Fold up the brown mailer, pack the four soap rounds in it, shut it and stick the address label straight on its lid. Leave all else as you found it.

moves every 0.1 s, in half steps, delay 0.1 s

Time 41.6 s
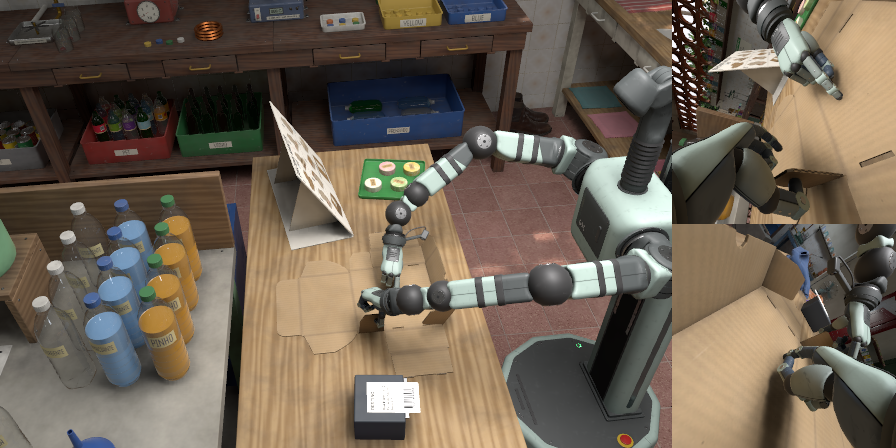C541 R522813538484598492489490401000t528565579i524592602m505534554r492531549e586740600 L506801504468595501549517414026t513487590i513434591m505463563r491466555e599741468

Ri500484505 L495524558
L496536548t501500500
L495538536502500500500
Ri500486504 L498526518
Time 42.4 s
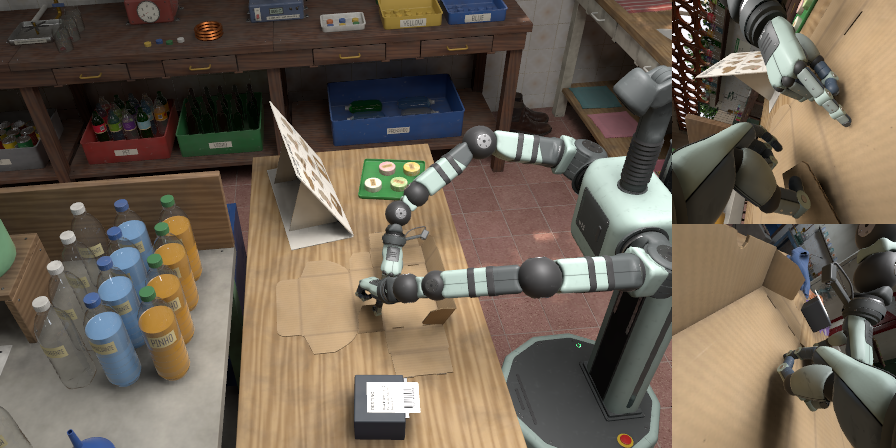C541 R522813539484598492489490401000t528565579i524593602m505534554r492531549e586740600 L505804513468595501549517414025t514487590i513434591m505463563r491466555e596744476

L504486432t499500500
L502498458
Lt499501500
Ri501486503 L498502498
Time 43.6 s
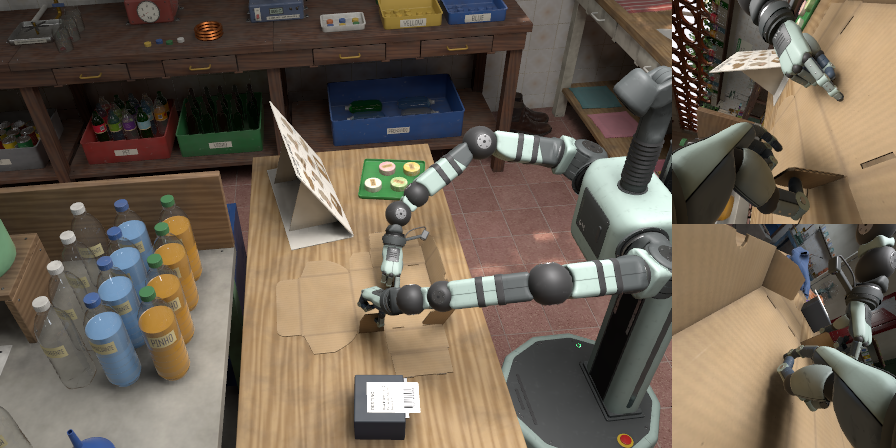C541 R522813538484598492489490401000t528565579i524592601m505534554r492531549e586740600 L507800502468595501549517414026t513487590i513434591m505463563r491466555e599741468

R508532501 L498504476
R508520503 L500498456498498500500
R513486515513504495500 L505466468498500500500
R521450532507510493500i501483504 L514432501496504496500e512464497
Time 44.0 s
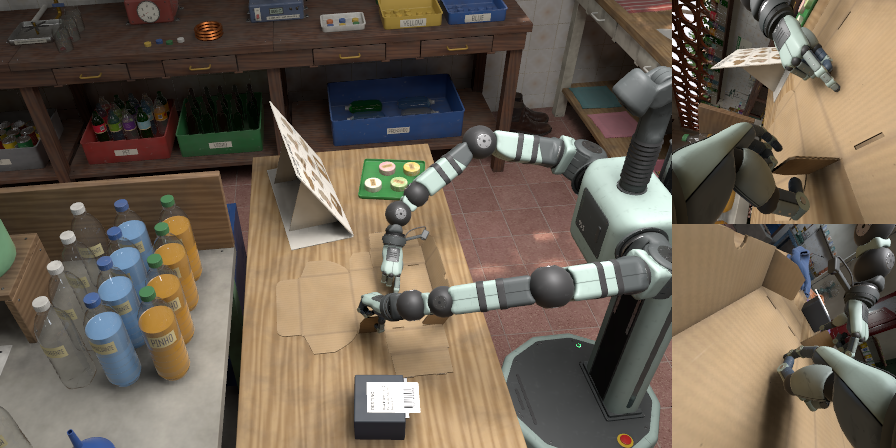C541 R522813538485599493489491401000t528565579i524591602m505534554r492531549e586739600 L506800496469595500549517415026t513487590i513434591m505463563r491466555e600741467

R532422547499518490500i500487503 L533440533491510489500e504460516
R543414552495524489500i500506499 L551470553486518481500
R547424555491528489500i499512498 L557496560484522476500
R549440553491530489500i500513497 L555510559484520476500
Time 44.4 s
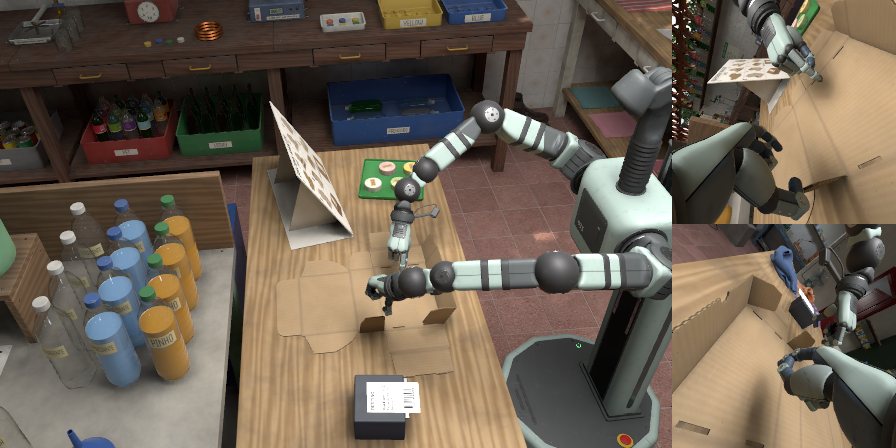C541 R529798548491599493474491404000t528565579i524580605m505534554r492531549e592726610 L514790504478597496542506409026t513487590i513434591m505463563r491466555e602731469

R553458553491530493500i500509498 L551532561488516483500
R557472552492532497500i500506498 L549550559493510489500
R563488552494534499500i500503499e553484573 L540562548
R568498551496534502500 L527568535
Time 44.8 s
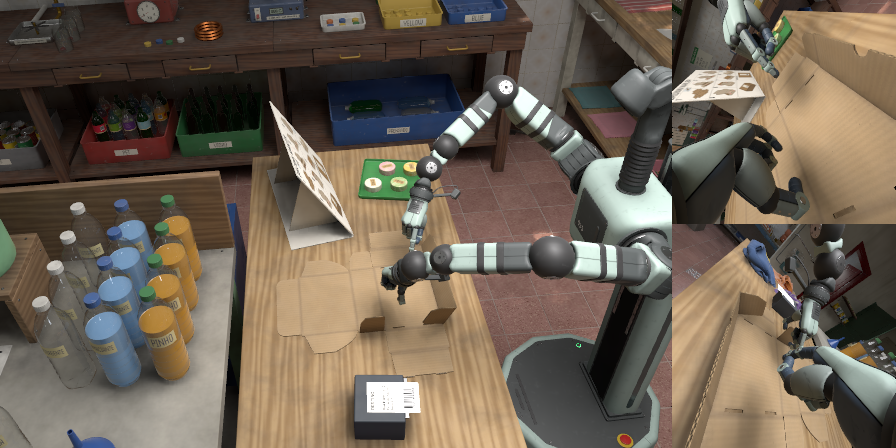C541 R541789559493599487451486414000t528565579i524592602m505534554r492531549e604716627 L524798516489599491533495406026t513487590i513434591m505463563r491466555e601728476

R569506553496534504500 L514572517500500500500
R566508548496532504500 L506566505
R544506528498520502500 L502538500
L502512498
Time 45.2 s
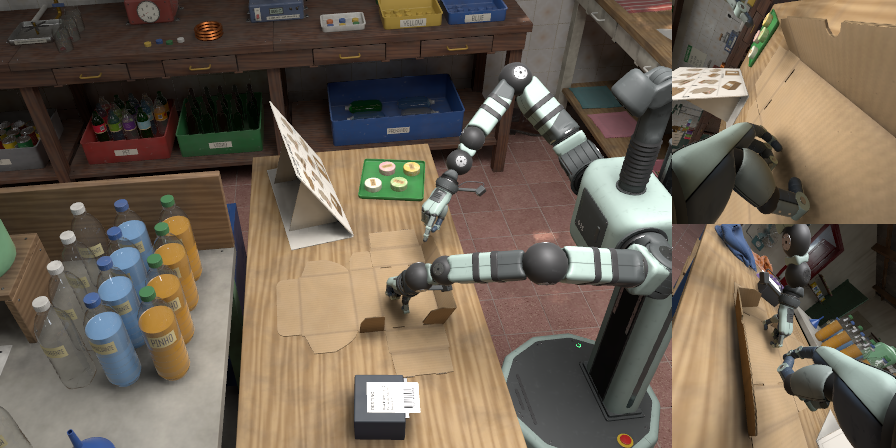C541 R554791570487598486433481429000t528565579i524592602m505534554r492531549e616715642 L526812520489599490533494406026t513487590i513434591m505463563r491466555e599734477

hold
R500500498
hold
Rt499495507i498500501 Li500501501
Rt497477520i494499501m500500503r500501501
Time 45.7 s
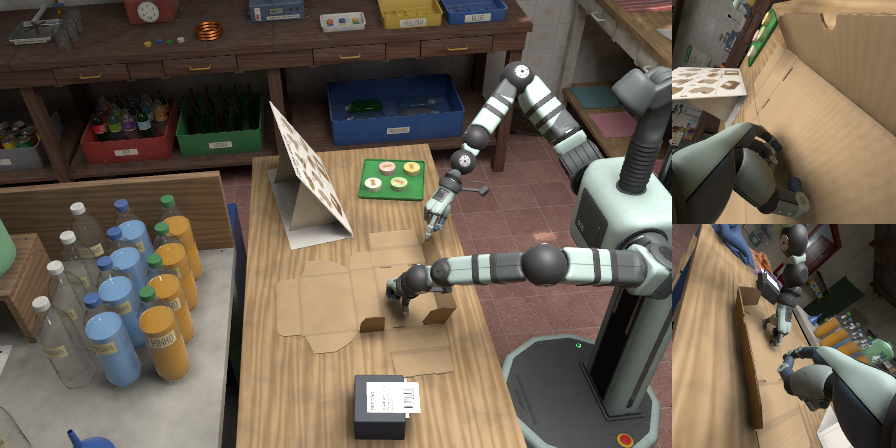C541 R555791571487598487432482429000t528565579i524592602m505534554r492531549e618715643 L526813520489599490533495406026t513487590i513434591m505463563r491466555e598735477

Rt491446527i491497502m500501506r500501503
Rt488436518i492497501m501501506r500502505
Rt488447505i494497501m501501504r500502505 L502502498
Rt492469496m500502504
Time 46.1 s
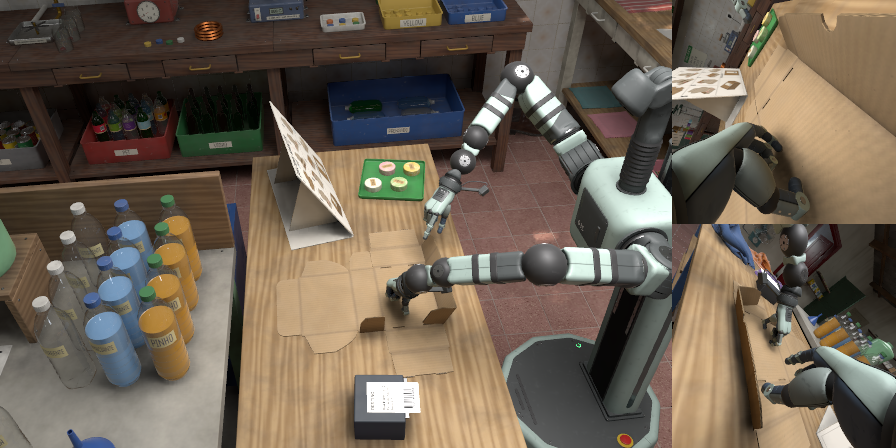C541 R555791571487598487432482429029t521521607i516591603m505535559r492533552e618715643 L526813520489599491533495406026t513487590i513434592m505463563r491466555e598735477

hold
Rr500500501
Ri500501500
L502508498
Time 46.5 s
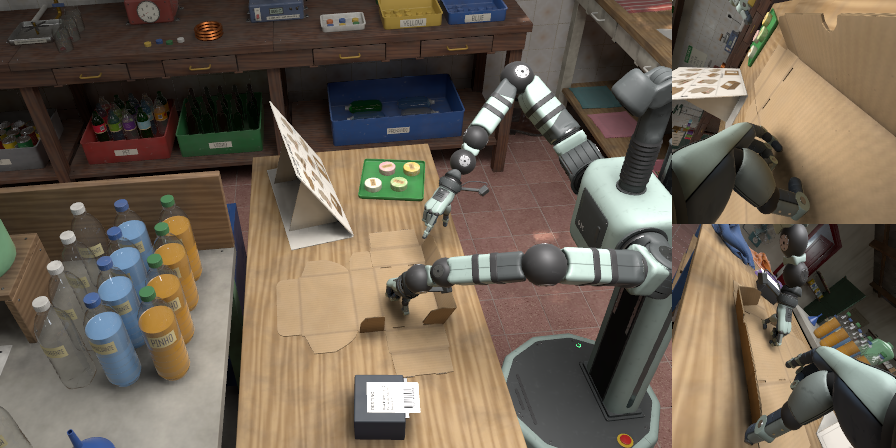C541 R555791571487598487432482429059t513490603i513588604m505536563r492534555e618715643 L526813520489599491533495406026t513487590i513434591m505463563r491466555e598735477

L502514498
L502518496
L504522496
L505526494i499498502
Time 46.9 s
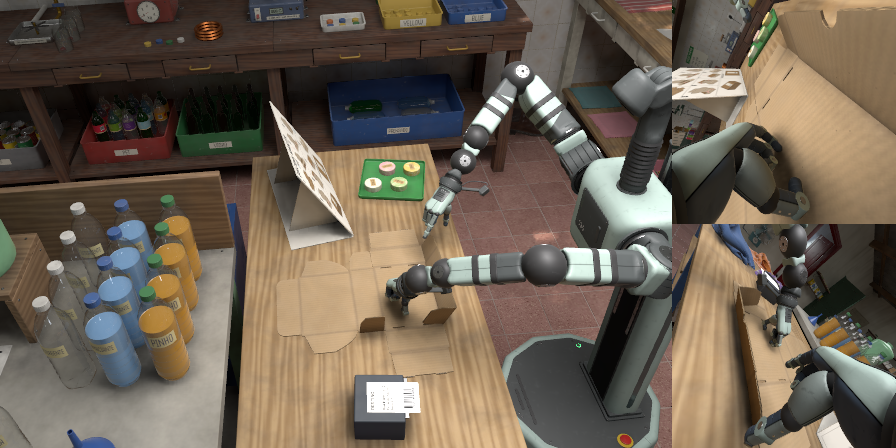C541 R555791571487598487432481429060t513490603i513588604m505537563r492534556e618715643 L526813520488599491533496406025t513487590i514436590m505463563r491466555e598736477

L505530494
Li499497504
Lt501500501
Li499496505
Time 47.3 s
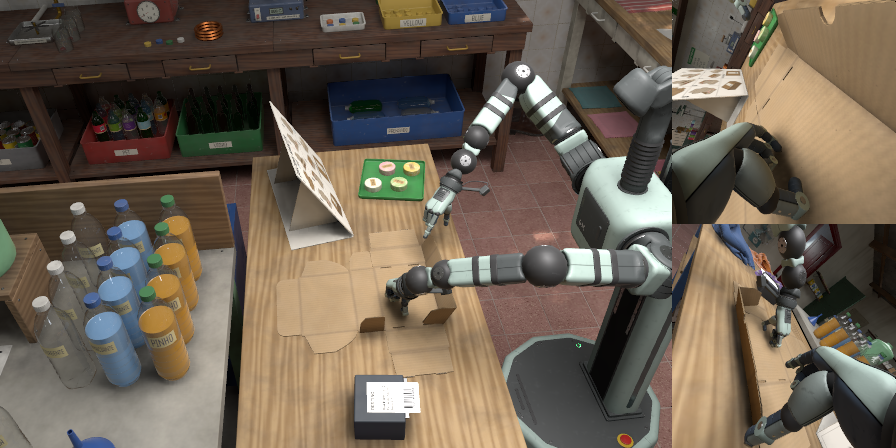C541 R555791571487598487432481429060t513490603i513588604m505537563r492534556e618715643 L526814520487599492533496406025t513487590i514436589m505463563r491466555e598736477

hold
Li499495506
L505534494i498495506
L507536495i498494506
hold
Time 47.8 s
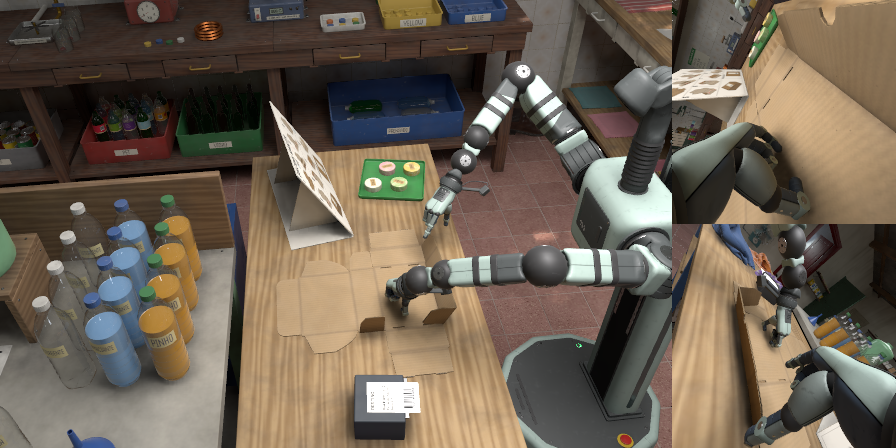C541 R555791571487598487432481429060t513490603i513588604m505537563r492534556e617715643 L526813520487599492533497405025t513487590i514436589m505463563r491466555e598737477

Li498493506
Li498492506
Li498492507
Li498491507
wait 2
Li498490506
Lt500499500i498489506
hold
L505538494
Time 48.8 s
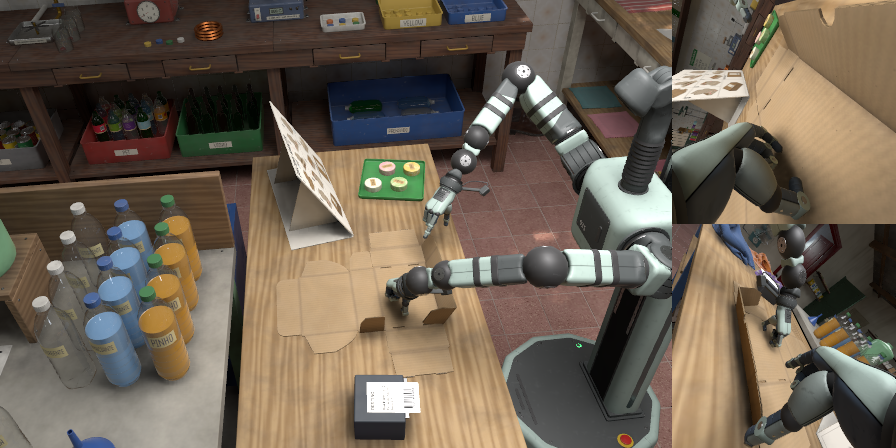C541 R555791570487598487432481429060t513490603i513588604m505537563r492534556e617715643 L526813520486599493532498405024t513487590i514436590m505463563r491466555e598737477

Li498489506
Lt500501500
Li498488506
hold
hold
hold
Li498487506
hold
hold
Lt499501501
Li497486506
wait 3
L505538494
Li498485506
R496504498t500502501i500499501
R496510498
R496516498500502500500t500504501i500497501 Lt500502500i498485505
